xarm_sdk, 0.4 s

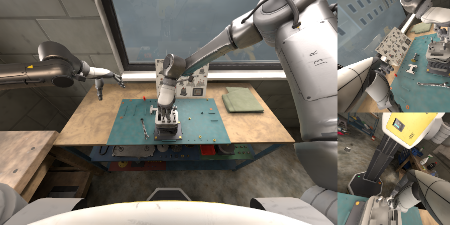R 491 4 224, 0 0 -100, -94 34 0, 0, tips 16 38 135, 17 63 136, 7 47 80, -11 44 71. L 580 288 297, 0 0 -100, -81 58 0, 104, tips 8 13 132, 25 -115 134, 7 -115 134, -11 -116 130. Base. Head 0 50. Camera 134 4 670, 64 0 -77, 0 -100 0
right.set_servo_cartesian([491.3, 4.2, 224.5, -180.0, 0.2, -109.9])
right.set_gripper_position(2)
right.move_thumb(16.5, 38.1, 134.5)
right.move_index(17.3, 62.5, 136.1)
right.move_middle(7.0, 46.7, 80.2)
right.move_ring(-10.7, 43.8, 71.2)
left.set_servo_cartesian([580.3, 287.7, 296.6, 179.9, -0.3, -125.6])
left.set_gripper_position(850)
left.move_thumb(8.4, 12.8, 131.9)
left.move_index(24.7, -114.8, 133.8)
left.move_middle(6.8, -115.2, 133.9)
left.move_ring(-10.9, -115.9, 129.7)
base.move(0.0, 0.0, 0.0)
head.move(-0.1, 50.0)

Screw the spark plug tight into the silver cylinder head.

right.set_servo_cartesian([491.3, 1.8, 224.3, -179.9, 0.2, -160.7])
right.set_gripper_position(0)
right.move_thumb(17.5, 48.3, 130.8)
right.move_index(19.2, 52.5, 132.1)
right.move_middle(7.0, 46.8, 75.4)
right.move_ring(-10.7, 43.8, 68.2)
left.set_servo_cartesian([580.0, 285.7, 297.3, 179.9, -0.2, -125.6])
left.move_thumb(8.3, 12.5, 132.1)
left.move_index(24.7, -114.7, 133.7)
left.move_middle(6.8, -115.3, 133.9)
left.move_ring(-10.9, -116.0, 129.6)
base.move(0.0, 0.1, 0.0)
